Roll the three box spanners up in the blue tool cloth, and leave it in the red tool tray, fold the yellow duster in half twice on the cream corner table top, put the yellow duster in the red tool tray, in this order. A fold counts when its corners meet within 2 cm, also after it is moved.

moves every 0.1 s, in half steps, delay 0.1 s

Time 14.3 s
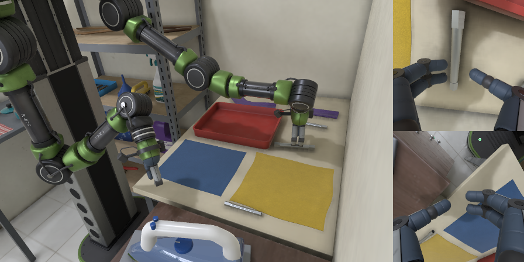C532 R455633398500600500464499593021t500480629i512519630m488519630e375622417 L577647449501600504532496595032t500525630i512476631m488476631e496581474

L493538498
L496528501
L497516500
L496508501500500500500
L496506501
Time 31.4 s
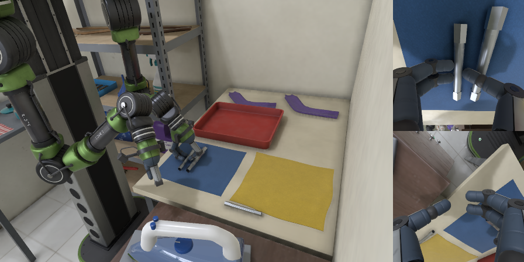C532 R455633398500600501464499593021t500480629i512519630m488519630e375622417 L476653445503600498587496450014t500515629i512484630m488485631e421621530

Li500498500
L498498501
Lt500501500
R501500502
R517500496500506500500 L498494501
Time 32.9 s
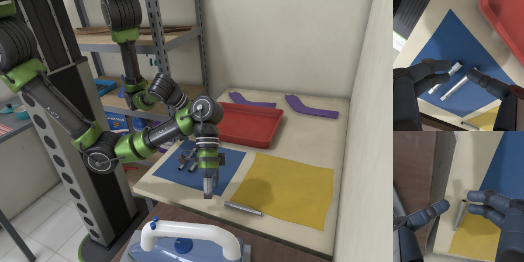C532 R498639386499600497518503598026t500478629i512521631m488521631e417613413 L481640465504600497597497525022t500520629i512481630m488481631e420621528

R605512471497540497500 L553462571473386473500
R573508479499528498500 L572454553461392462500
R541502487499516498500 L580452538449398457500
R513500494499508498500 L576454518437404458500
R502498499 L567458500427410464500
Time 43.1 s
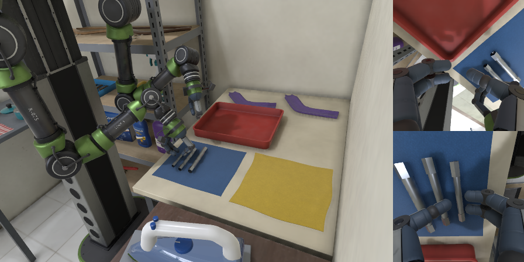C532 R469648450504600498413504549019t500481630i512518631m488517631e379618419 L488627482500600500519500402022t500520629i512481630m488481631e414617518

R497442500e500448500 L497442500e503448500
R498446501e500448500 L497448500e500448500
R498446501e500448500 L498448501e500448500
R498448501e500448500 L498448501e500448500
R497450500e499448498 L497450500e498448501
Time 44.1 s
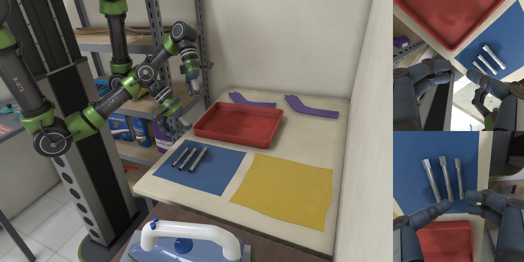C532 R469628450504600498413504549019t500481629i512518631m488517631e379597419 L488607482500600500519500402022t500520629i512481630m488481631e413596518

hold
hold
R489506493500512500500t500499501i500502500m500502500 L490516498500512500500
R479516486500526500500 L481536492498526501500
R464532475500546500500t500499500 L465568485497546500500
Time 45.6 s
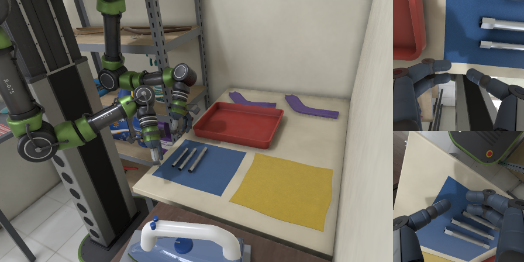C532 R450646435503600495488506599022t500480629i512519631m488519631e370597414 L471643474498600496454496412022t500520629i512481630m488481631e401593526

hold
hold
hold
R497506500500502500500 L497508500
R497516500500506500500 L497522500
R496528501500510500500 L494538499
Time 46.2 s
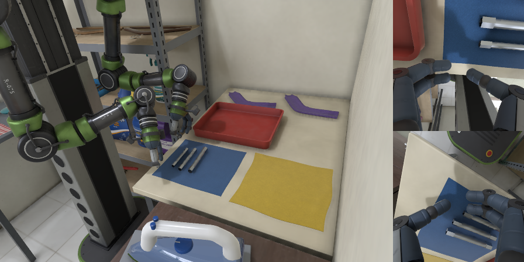C532 R450646435503600495489505599022t500480629i512519631m488519631e370597414 L471644474498600496454496411022t500520629i512481630m488481631e401592526

R497536503500512500500 L494548499
R497536503500514500500 L494546499
R498532501500512500500 L496540501
R497524500500510500500 L497526500
R500516500500506500500 L497518500
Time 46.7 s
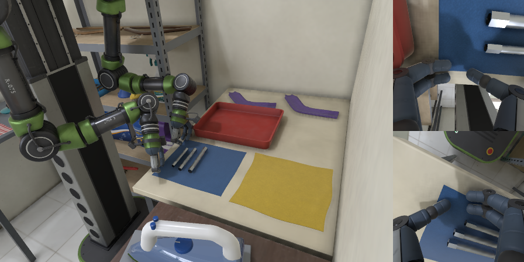C532 R449653435502600495498505600022t500480629i512519631m488519631e372597415 L470653474498600496454496411022t500520629i512481630m488481631e401592526

hold
R500510500t500504501i500497501m500496501 L499508498t500497501i500503501m500504500
R501510502i500496501 L497508497t500496501i500504501
R503510503t500504501m500496501 L496508495i500504501m500504501
R503510503t500504501i500496501m500496501 L496508495t500502501i500504501m500504501
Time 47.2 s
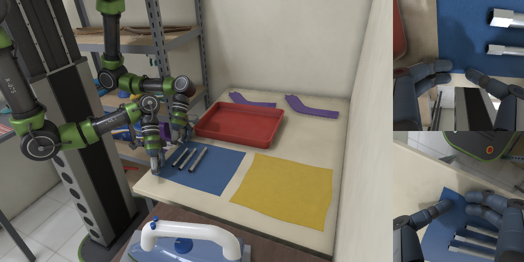C532 R450654435502600495501505600016t500483629i512517630m488517630e372597415 L470654473498600496454496411017t500518629i512484630m488483630e401592527

R503510503t500504501i500496501m500496501 L496508495i500504501m500504501
R502510506t500504501i500496501m500496501 L496508495i500504500m500505500
R502510506501498502500t500504501i500496501m500496501 L495508494i500504500m500504500
Rt500503501i500496501m500496501 L495508494i500504501m500504501
R503510503t500503501i500496501m500497501 L495508494i500504501m500504501
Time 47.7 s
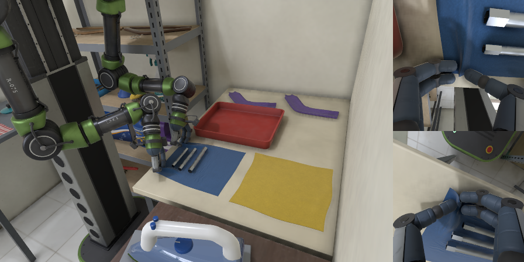C532 R450654436502600495501505600003t500490628i512510629m488510629e373597416 L469654472499600496454496411010t500517628i512490629m488489630e401592527

Rt500503502i500496501m500497501 Li500504501m500504501
R501508502t500503502i500496501m500497501 Li500504501m500504501
Rt500500502i500496501m500497501 Li500504501m500504501
R500508500500498500500t500497502i500496501m500496501 L499506498i500504501m500504501
R499504498500496500500i500495500 L499502498i500503501m500504501
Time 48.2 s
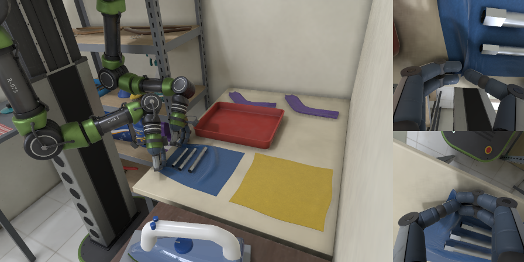C532 R451654437502600495500505600000t500494628i512505630m488506630e374597416 L469654472499600496454496411004t500517628i512497629m488495630e401592528

R500498497500494500500t500498501m500495500 L499494498t500501501i500499500m500500501
R501488494500492500500t500501500i500499499m500499499 L499484498t500497500i500501499m500501499
R502478496500492497500t500505498i500497498m500497498 L500476497t500493497i500504497m500504497
R502472496500494497500t500509495i500495496m500495496 L503472497t500492496
R502476499500496497500t500509495i500494496 L503476497t500494497i500504498m500504497
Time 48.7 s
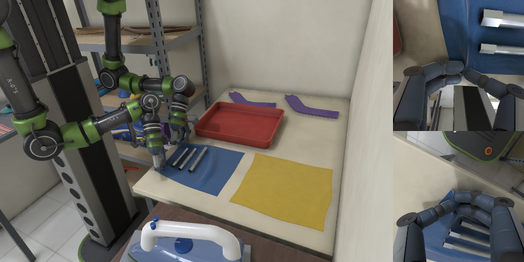C532 R451653437502600495496505600000t500492629i512503631m488503631e373598416 L469652471498600496454496411000t500515628i512500629m488499629e401592528

R502484499502498499500 L502484499i500504499m500503499
Lt500496499
hold
Li500504498m500502499
Lt500495498i500505498m500503499
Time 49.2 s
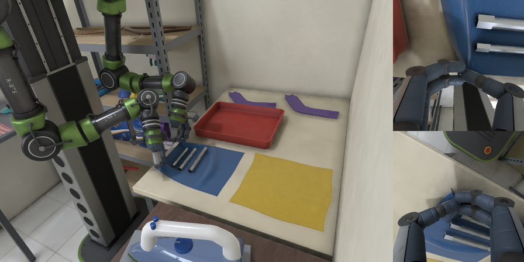C532 R452649436503600496494504600000t500493629i512503631m488503631e373597416 L470649471498600496454496411000t500512627i512501629m488502628e402592527

hold
hold
L500500500
L499502498t500495497
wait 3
R505494496 L506492498
R512486493 L513486494
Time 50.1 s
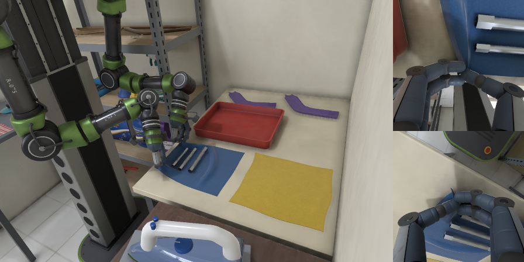C532 R452649436503600496494504600000t500493629i512503631m488503631e373597416 L470650471498600496454496411000t500512627i512501630m488503628e402592528

R524478485 L525478487
R535474479500498500500 L535474479
R544476475 L544476475
R550482472499500498500 L548480471
R551490471 L553488470
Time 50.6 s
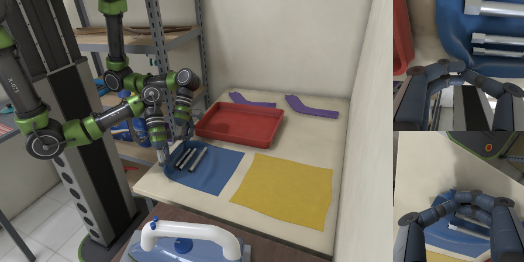C532 R457645433503600496493504600000t500493629i512503631m488503631e376598417 L475645468498600496454496411000t500512627i512501630m488503628e408594525

R553496470 L553494470
R553500470 L553500470
R553504470 L553506470
R548512471 L551512471
R545516473 L545516473
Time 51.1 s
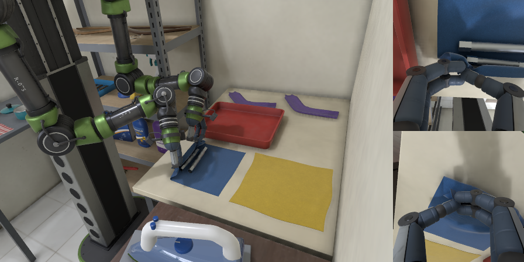C532 R469644427504600496494504600000t500493629i512503631m488503631e384597420 L487644461498600496454496411000t500512627i512501630m488503628e420597518

R536518478 L535516479
R524516483 L525514487
R511510488t500502498i500499498m500499498 L516508495t500498499i500499499m500496500
R501502492t500494500i500509500m500509500 L508504501t500504501i500488501m500486502
R496498493500500500500t500487501i500513500m500513500 L504500505t500508502i500482501m500484501
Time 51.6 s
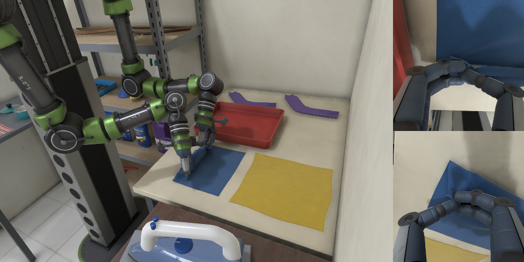C532 R477648422504600496494504600000t500493629i512503631m488503631e390596421 L495648457498600496454496411000t500512627i512501630m488503628e428598514

Rt500486501i500515500m500515500 Lt500509502i500481501m500482502
Rt500491501i500510500m500510500 L500498503i500488500
Lt500502501
hold
hold
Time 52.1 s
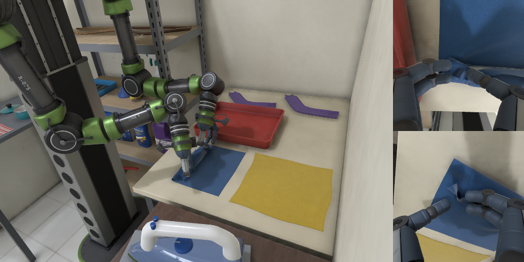C532 R477648421503600496494504600021t500480629i512518630m488518630e390596421 L496648458498600496454496411021t500520629i512482630m488483630e428598514

hold
R505496496 L505496496
R514494491 L514494491
R530490480500504500500 L532490482
R546488470500512500500 L548488474
R565486460501528502500 L568486463
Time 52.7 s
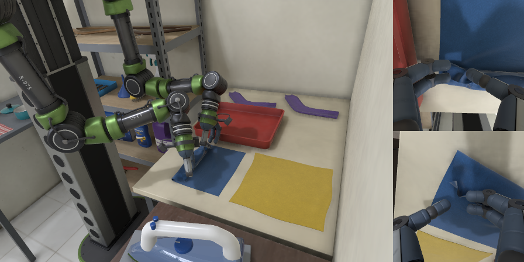C532 R479647420503600496494504600022t500480629i512519630m488519630e392596421 L499647456498600496454496411022t500520630i512481630m488481631e431598513

R580486450501544502500 L584486454
R591486444500560503500 L597486449
R591488441500566503500 L600486449
R578488449500558503500 L585488459
R554490461500544503500 L563490469
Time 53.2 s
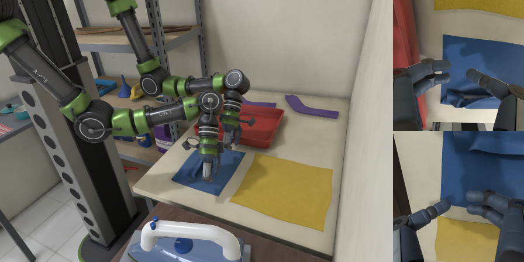C532 R498645408500600496532504595022t500480629i512519630m488519630e415589421 L519644446498600496454496411022t500520630i512481630m488481631e449595503

R528492477498526501500 L533494483
L512494493
hold
hold
hold
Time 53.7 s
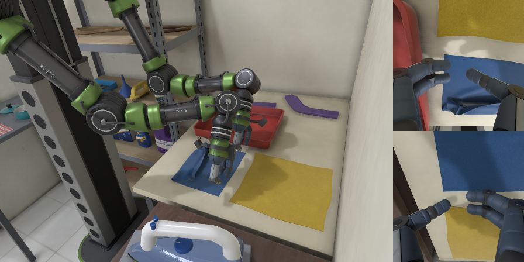C532 R504644404498600496546505588022t500480629i512519630m488519630e426583419 L525643443498600496454496411022t500520630i512481630m488481631e457592499

L499500498
hold
R497504500 L496504498
R496514501 L496514498
R494528502503500500500 L493528498
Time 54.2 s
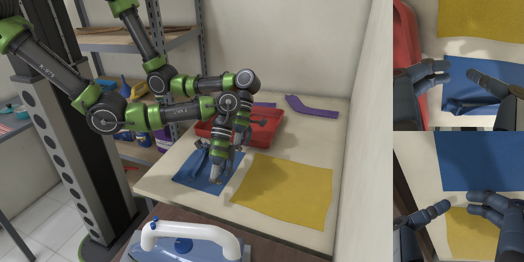C532 R504644404498600496546505589022t500480629i512519630m488519630e426583419 L526644443498600496454496411022t500520630i512481630m488481631e457592499

R493542501503502500500 L492544496498502501500
R494548499 L492548496
R494544499 L495544497
R496532501 L496532498
R497520500 L497520500
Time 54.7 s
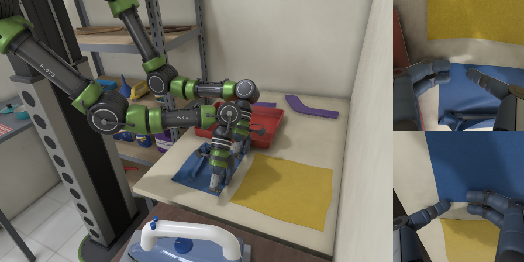C532 R503653404498600497547504588022t500480629i512519630m488519630e427582419 L525653442497600496453495412022t500520630i512481630m488481631e457592499

R497512500 L497512500
R498510501 L497510500i500500501
Rt500504501i500496501m500496501 L496510498t500496501i500504501m500504501
R500510503 L495510497
R501510504i500496501m500496501 L493510495t500496501i500504501m500504501
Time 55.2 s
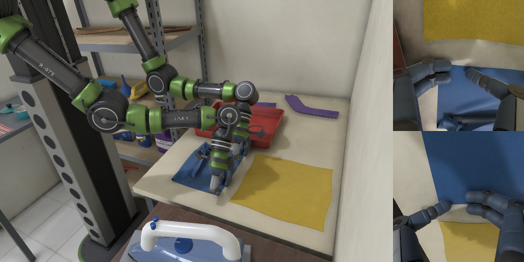C532 R503654404498600497547504588019t500482628i512517630m488518630e428582419 L524654441498600495453495412018t500518629i512483630m488483630e458592499

R499510506t500504501i500496501m500496501 L495510497t500502501i500504501m500504501
R499510506i500496501m500496501 L495510497i500504501m500504501
R499510506t500503501i500496501m500496501 L495510497t500504501i500504501m500504501
R501510504t500503502i500496501m500496501 L493510495i500504501m500504501
R500510503t500503502i500496501m500496501 L492510494i500504501m500504501
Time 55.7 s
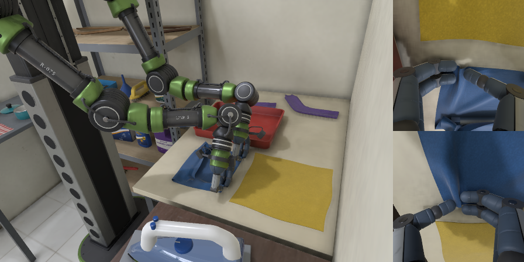C532 R504654406498600497547504588006t500488628i512511629m488511630e429581419 L524654441498600495453495412009t500516628i512489630m488490629e458592499

R498510501t500503502i500496501m500496501 Li500504501m500504501
R497510503t500498502i500496501m500496501 Li500504501m500504501
Ri500496501m500495501 Li500504501m500503501
Ri500496501m500496501 L494508499i500504501m500503501
R494506499i500496501m500495501 L494504499i500504501m500503501
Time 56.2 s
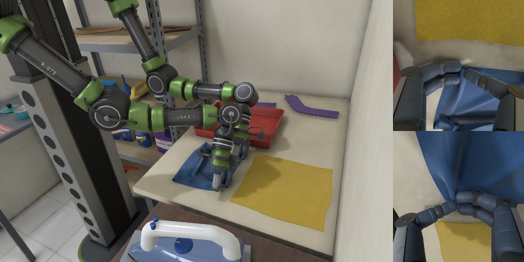C532 R505654406498600497547504588000t500490628i512505630m488505630e429581420 L524654440498600495453495412003t500516628i512496629m488497629e457592499

R494500499t500498501i500498500m500499500 L494500499t500501501i500499501m500499501
R493492498t500502500m500499499 L494492499t500497499i500501499m500501499
R492482499t500506498i500497498m500497498 L493480501t500493498i500503498m500503498
R491474502t500508496i500495497m500495497 L491472502t500493497m500504498
R493472504 L491470505t500494497i500504498m500504498
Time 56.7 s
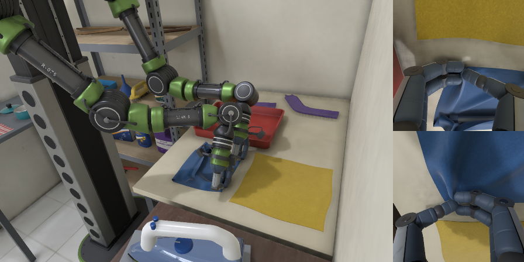C532 R504653406498600497547504588000t500491628i512503630m488502630e428582420 L523653440497600496453495412000t500514627i512499629m488499629e457592499

R493478504t500506496m500496497 L493478504t500495498i500504498m500504498
Ri500494497m500496498
hold
hold
R490486503500496497500t500506497 L491486505503498497500
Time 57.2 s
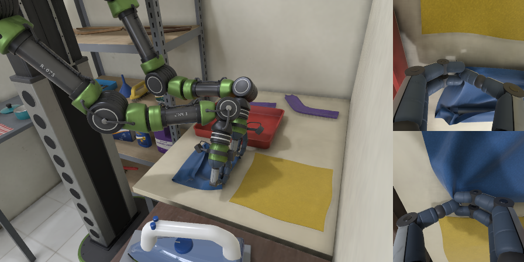C532 R503650407498600497547504588000t500492628i512502630m488500629e427582420 L522649440498600496453495412000t500512627i512500629m488500629e456593499

R479472509502492493500 L479472512503494495500i500504498m500504498
R458454521501486486500 L459454523502492490500
R440442531501482479500 L441444533500492487500
R422442541498480473500 L425442541499494486500
R413448545497482471500 L416448546497496487500
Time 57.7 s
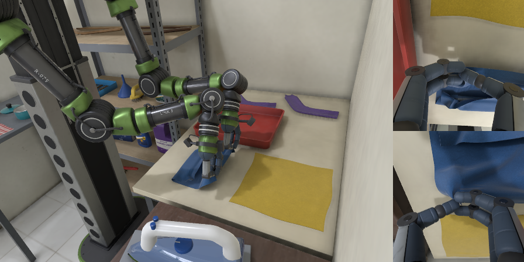C532 R498643410505600498541500591000t500493628i512503630m488500629e416589420 L517643443502600497456498410000t500512627i512500629m488500629e448595503

R407460550497486471500t500506496 L410460551494498487500
R405470552497490474500 L407472553491500486500
R404484553498492476500 L405484554490500485500
R402498554498496478500 L403496556492500484500
R404514553498498481500 L405514554492500484500
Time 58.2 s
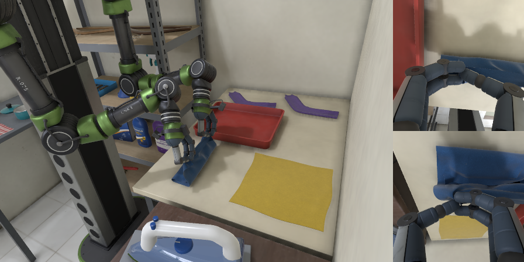C532 R477634422528596497530494595000t500493628i512503630m488500629e387597420 L496635455515598491458498409000t500512627i512500629m488500629e424597516

R408530549497502484500 L408530552492500484500
R419544543498504488500 L420544545490500485500
R432554537498506491500 L432552540491500486500
R449556529499508496500 L449556532494500489500
R461554522499508498500 L461556525495500491500
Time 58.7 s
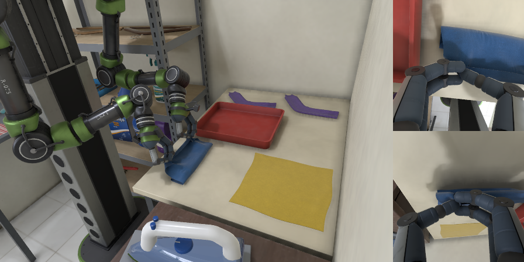C532 R459642432538592494532493595000t500493628i512503630m488500629e368597414 L479642465526595485457497410000t500512627i512500629m488500629e398591531

R473544514498506501500 L474544516
R481532508 L483530511m500504498
R488516502498502501500t500501498i500500498m500503499 L494516508499500498500t500499499i500497500m500498500
R493506498t500491501i500512500m500514501 L499506506t500506501i500485501m500486501
R496500495t500484502i500515500m500522501 L502500506t500512502i500482501m500482501
